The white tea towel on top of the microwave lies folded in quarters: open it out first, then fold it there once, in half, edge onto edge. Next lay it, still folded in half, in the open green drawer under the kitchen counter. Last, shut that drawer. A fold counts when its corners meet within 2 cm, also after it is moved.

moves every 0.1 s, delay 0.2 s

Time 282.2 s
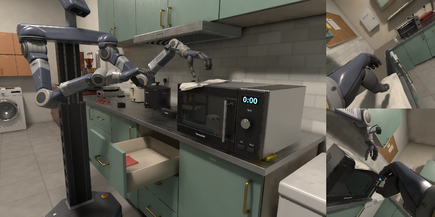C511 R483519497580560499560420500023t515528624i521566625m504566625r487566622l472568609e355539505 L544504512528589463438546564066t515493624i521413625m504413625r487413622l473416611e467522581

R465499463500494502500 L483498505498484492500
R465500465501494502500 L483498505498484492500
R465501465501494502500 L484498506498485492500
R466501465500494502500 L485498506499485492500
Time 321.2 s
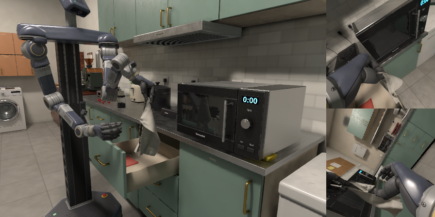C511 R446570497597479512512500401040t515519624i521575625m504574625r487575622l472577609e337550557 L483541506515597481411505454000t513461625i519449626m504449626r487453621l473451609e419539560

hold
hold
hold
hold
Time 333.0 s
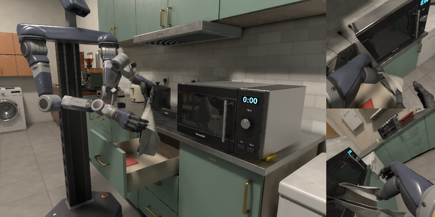C511 R478562488591533524526499403039t515520624i521574626m504574625r487573622l472575609e350547523 L483541506515597481411505454000t513461625i519449626m504449626r487453621l473451609e419539560

Rt500504500i500495500m500495500r500494500l500495500
R499500502t500504500i500494500m500495500r500494500l500495500
R499499503t500504500i500494500m500495500r500494500l500495500
R499499503t500504500i500494500m500495500r500494500l501495500
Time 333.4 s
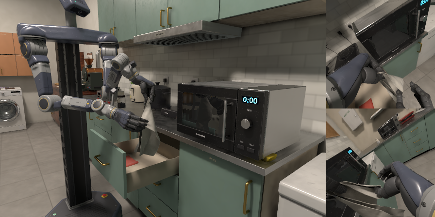C511 R478562489591533524526499403027t515525624i521567626m504567625r487566622l472569609e349547524 L483541506515597481411505454000t513461625i519449626m504449626r487453621l473451609e419539560

Rt500504500i500494500m500495500r500494500l501495500
R499500502t500504500i500494500m500495500r500494500l500495500
R499500503t500504500i500494500m500495500r500494500l500495500
Rt500505500i500494500m500495500r500494500l500495500
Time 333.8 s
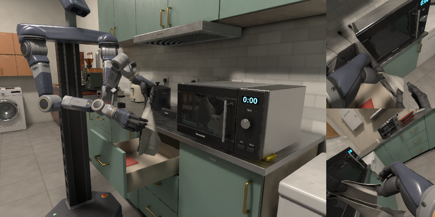C511 R478562489591533524526499403016t515530624i521559626m504561625r487558622l473562609e349548524 L483541506515597481411505454000t513461625i519449626m504449626r487453621l473451609e419539560

R499499502t500505500i500494499m500495500r500494499l500495500
R498499503t500505500i500493499m500495500r500494499l500495500
Rt500505500i500494499m500495500l500495500
R499500502t500505500m500495500l500495500
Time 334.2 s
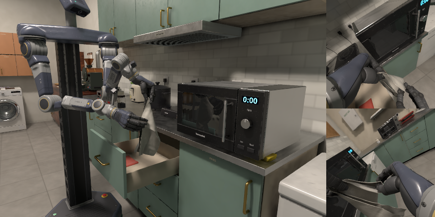C511 R478562490591533524526499403001t515536624i521551625m504554625r487549621l472555609e349548525 L483541506515597481411505454000t513461625i519449626m504449626r487453621l473451609e419539560

Rt500506500m500495500l500496500
Rt500508500m500496500
Rt500507498i499496498m500499499
Rt501514495i499492497m500496498
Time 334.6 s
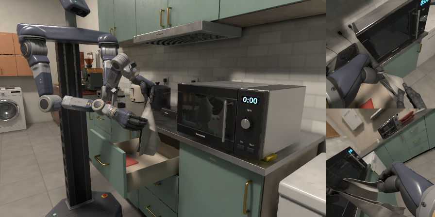C511 R478562491591533524526499403000t515537626i522550626m504549626r487547621l472550609e349548525 L483541506515597481411505454000t513461625i519449626m504449626r487453621l473451609e419539560

Rt502520492i498488495m501494497
Rt502522492i498487495
Rm501494497
hold
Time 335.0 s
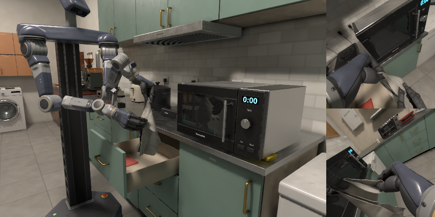C511 R478563491591533524526499403000t514539625i522550626m504548626r487547621l472549609e349548525 L483541506515597481411505454000t513461625i519449626m504449626r487453621l473451609e419539560

hold
L499500502500506498500
R499500502 L499500503499512496500
R499500504 L499500504499514495500
R500501506 L499501506499514494500
